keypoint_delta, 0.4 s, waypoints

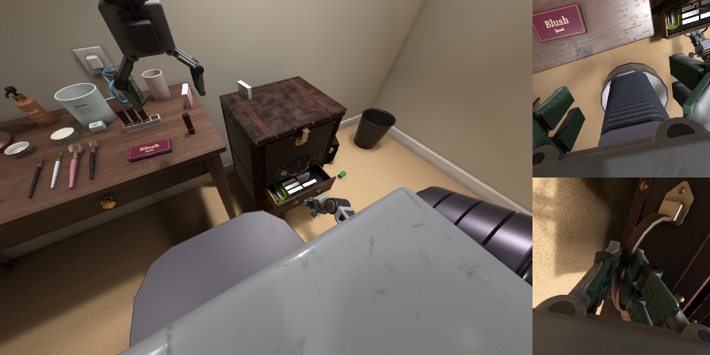R 244 860 493, -28 79 54, -37 -61 70, 14. L -201 193 364, 0 100 0, 88 0 48, 112. Camera 1151, 0 79 61, 100 0 0

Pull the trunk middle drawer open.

R554501399494491508505509488 L500500500500500501500500500
